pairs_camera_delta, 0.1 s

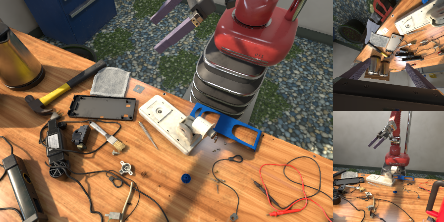R -25 -225 572, -74 46 49, 12 81 -57, 128. Camera 647, 1 -54 -84

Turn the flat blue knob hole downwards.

position x=+10 y=+45 z=-22 rotation rx=+0.4 ry=-0.4 rz=+3.2 grip=-40
